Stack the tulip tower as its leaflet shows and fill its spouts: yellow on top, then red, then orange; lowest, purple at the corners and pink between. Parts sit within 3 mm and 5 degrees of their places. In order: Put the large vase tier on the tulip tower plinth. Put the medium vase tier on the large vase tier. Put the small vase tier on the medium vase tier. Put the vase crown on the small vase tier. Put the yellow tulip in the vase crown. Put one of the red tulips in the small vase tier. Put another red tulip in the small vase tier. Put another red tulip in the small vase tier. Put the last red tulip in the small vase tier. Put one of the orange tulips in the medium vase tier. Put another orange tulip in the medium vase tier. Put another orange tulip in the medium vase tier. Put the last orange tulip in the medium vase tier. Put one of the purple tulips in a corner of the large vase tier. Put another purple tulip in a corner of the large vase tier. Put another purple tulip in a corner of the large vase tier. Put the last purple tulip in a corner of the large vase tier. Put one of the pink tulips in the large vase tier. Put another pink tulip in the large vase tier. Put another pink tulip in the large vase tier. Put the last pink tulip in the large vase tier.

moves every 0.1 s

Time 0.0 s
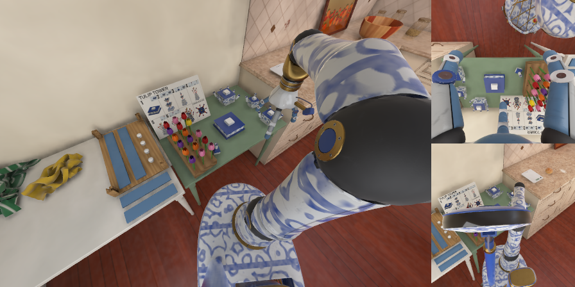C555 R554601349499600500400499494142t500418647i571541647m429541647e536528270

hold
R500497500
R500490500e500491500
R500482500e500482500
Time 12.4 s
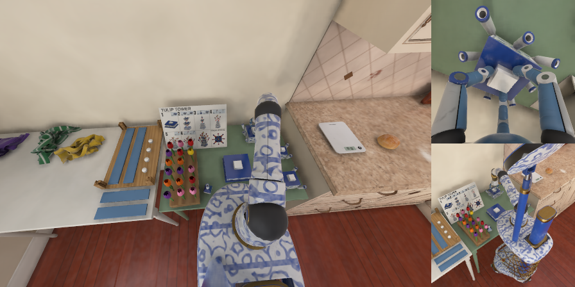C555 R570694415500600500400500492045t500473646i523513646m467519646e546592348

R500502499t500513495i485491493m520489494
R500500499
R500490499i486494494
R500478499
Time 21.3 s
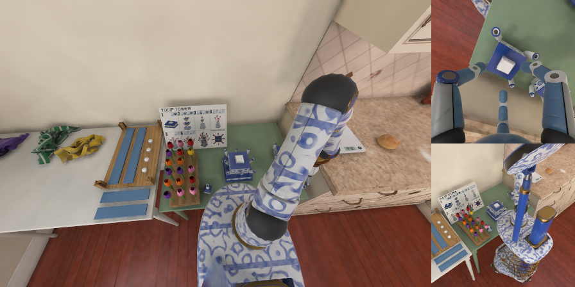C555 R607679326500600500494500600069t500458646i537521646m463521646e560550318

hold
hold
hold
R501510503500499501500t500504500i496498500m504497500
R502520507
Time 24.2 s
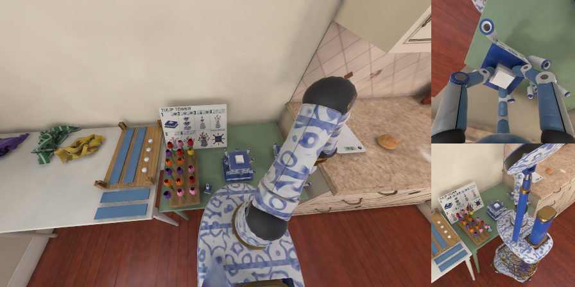C555 R607681329500600500491500600036t500475646i524513646m477513646e561552319

R500490500
hold
hold
hold
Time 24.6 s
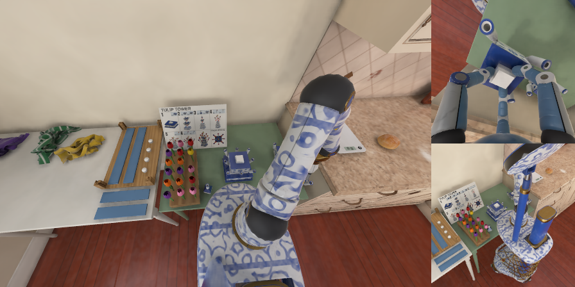C555 R607679329500600500491500600036t500475646i524513646m477513646e560551319

R491492504
R480484509i483493493
R467477514
R460474518500501500500
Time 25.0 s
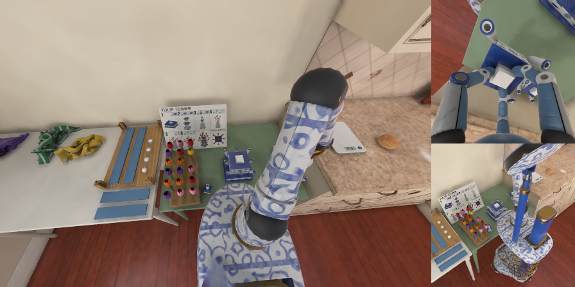C555 R597672334500600500492500600036t500475646i523513646m477513646e551546317

R457473519
R456473519
R456473518
R457472518e469488479
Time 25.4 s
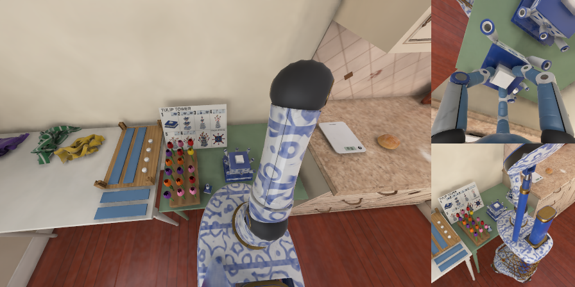C555 R578660342500600500492500600036t500476646i523513646m477513646e536539308

R457472519
R456473519
R456474519500501500500
R456475519t500510496m517494493
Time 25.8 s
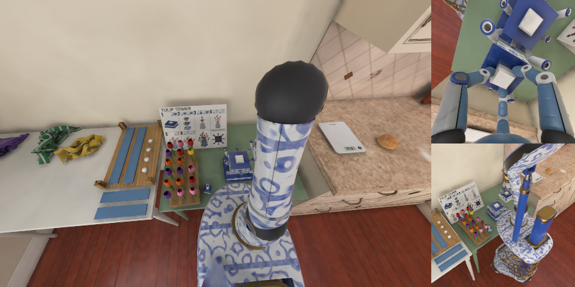C555 R559649350501600500493500600036t500476646i523513646m477513646e526534298

R457482520
R461491519
R474501514
R487508506
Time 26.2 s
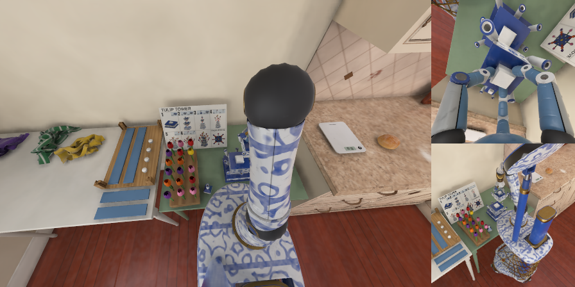C555 R545647357501600500493500600036t500476646i524513646m477513646e521534296

R496510502
R500508500i482494493
R500504500
R500500500500500500500
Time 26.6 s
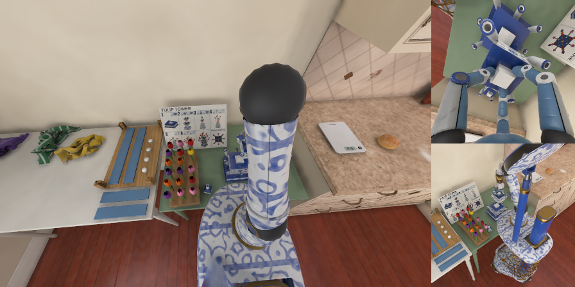C555 R544650357500600500493500600036t500476646i523514646m477513646e520536299

hold
hold
R491502495
R481505489500501500500
R475507486501501500500
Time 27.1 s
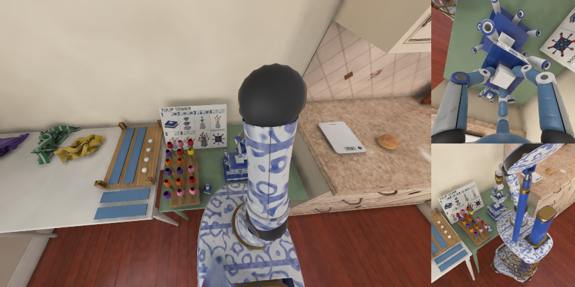C555 R540651355501600500494500600036t500476646i523514646m477513646e519535297

R476509487
R483512492
R491514496e490505507
R497515498i482493492m518494492
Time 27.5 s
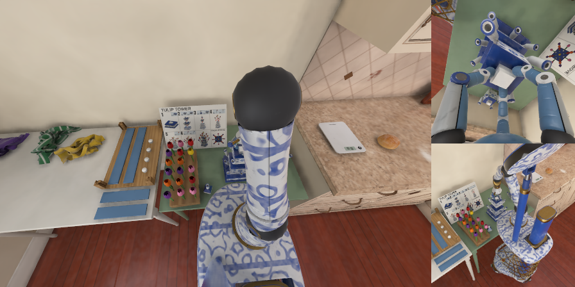C555 R533657352501600501494499600036t500476646i523514646m477513646e516535297

R500514499
R501512500
R500511500
hold
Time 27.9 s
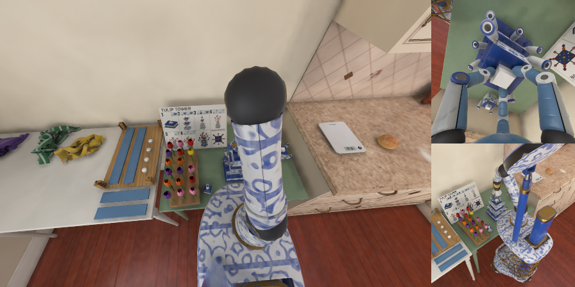C555 R533663351501600501494499600036t500476646i523514646m477513646e514538302

R500501499500501500500
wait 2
R500501500t500506498i486496495m514496495
R500500500t500502500i495498499m505498499
Rt500499500i501500500m499500500
R500499500t500499500i501501500m499501500
Rt500498500i501501500m499501500
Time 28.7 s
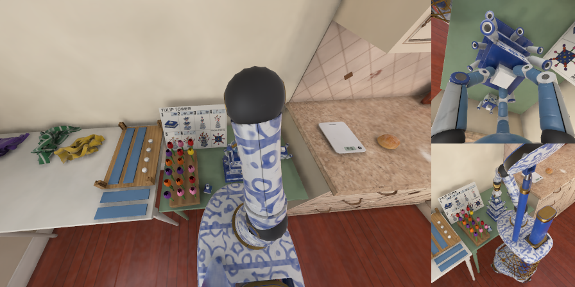C555 R533663351500600501495499600039t500475646i525514646m475514646e514538301

R500497500t500498500i501501500m499501500
R500490500t500493500i504503500m496503500
R502481500t500490500i507505500m493504500
R510476502i506503500
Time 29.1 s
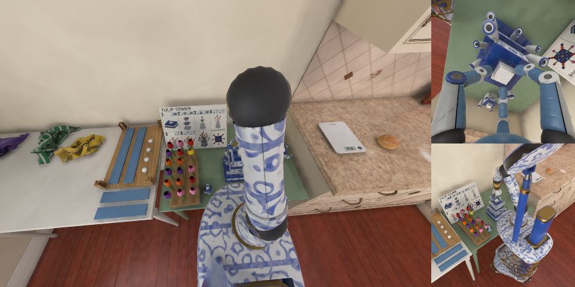C555 R533658351500600501495499600050t500468646i529517646m471517647e515536298

R520475504t500495500
R533477506500501500500
R543481508500502500500
R548491511499502500500
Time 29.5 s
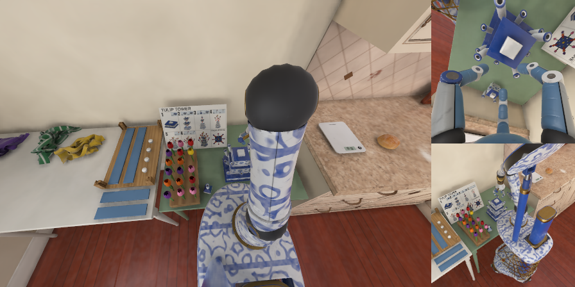C555 R546648354500600501496499600058t500463646i532518646m468519647e522534295

R549502514499503500500
R548512515500503499500
R548517515500503499500e509519539
R546520516500503499500
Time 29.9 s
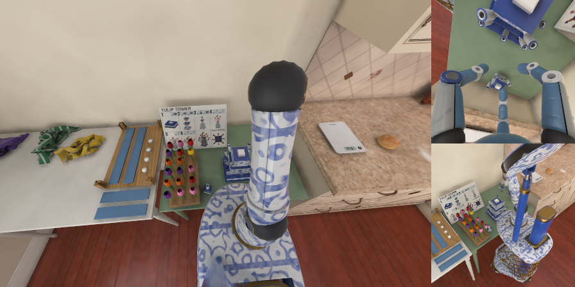C555 R567652360500600500500500600058t500463646i533518646m468519647e526540310

R545522517501503499500
R544523517501503500500
R544524517501503500500
R542527518501503499500
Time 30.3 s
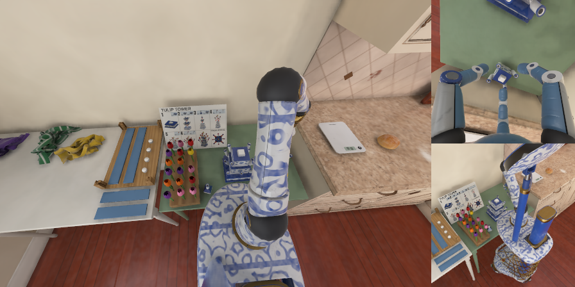C555 R586662367499600499505501600058t500463646i533518646m468519647e536551325

R540529519501503499500
R538530519e526535525
R535529518501501499500
R525525513501501499500
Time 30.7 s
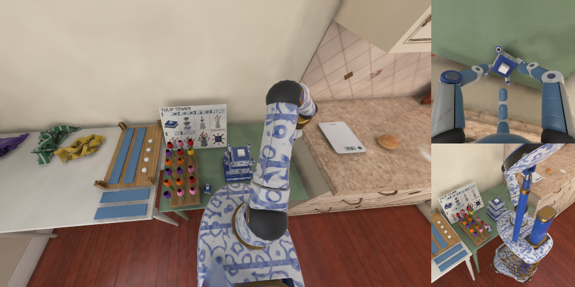C555 R603675374500600499507501600058t500463646i533518646m468519647e548566336

R515520508
R507511504
hold
hold
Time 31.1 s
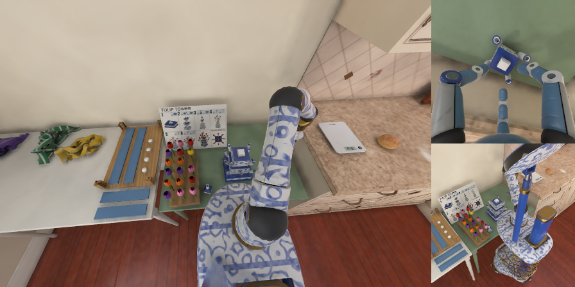C555 R607680376500600499508501600058t500463646i533518646m468519647e552571339

hold
R501511502t500504500i496498500m504498500
R503522503501501500500
R503528503t500504500i496498500m504498500
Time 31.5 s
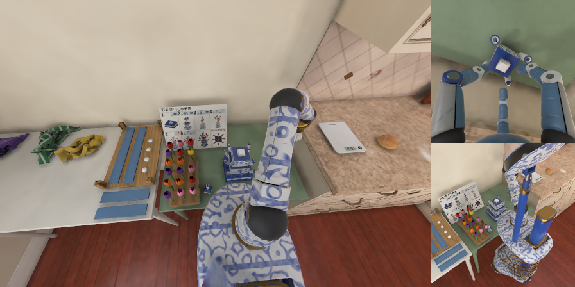C555 R608685377500600500509500600053t500466646i530517646m470517647e554574340

R502528502t500501500i499499500
R501524500t500505499i493496498m507496498
R500519500t500500501i499500500m501499500
R499510500t500505499i493497498m506496498
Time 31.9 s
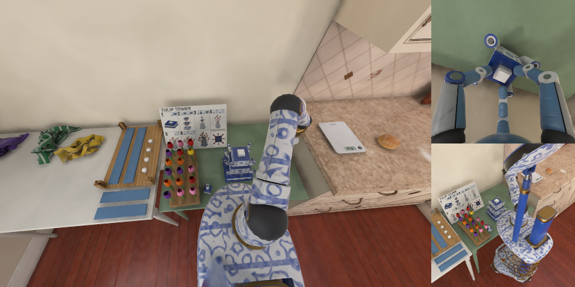C555 R608695378500600500509500600043t500469646i526514645m475515646e557581342

Rt500500501i501501501m498501501
R500500500
hold
Rt500502500i499499500m502499500
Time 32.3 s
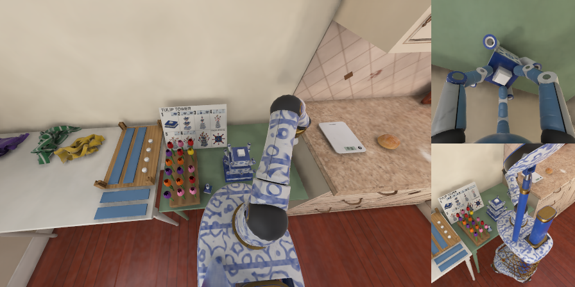C555 R608696378500600501509499600044t500471646i526515646m474515646e557581342

Rt500507500i493496500m507496500
R500501500t500512500i490494500m510494500
R500502500t500511500i490494500m510494500
Rt500508500i501500500m510494500
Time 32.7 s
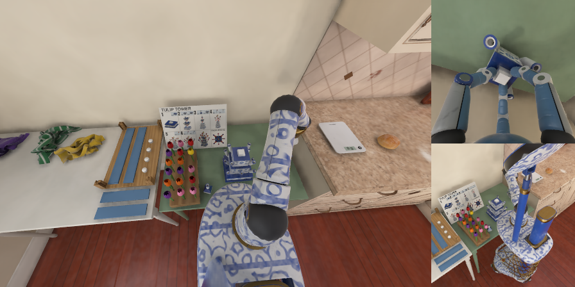C555 R609696378500600501509499600028t500479648i520512648m482510647e557581342

R500504500t500504497i494496496m504498497
Rt500508495i487492493m509495494
R500505501t500512493i481489490m513492491
R500502501i483490492
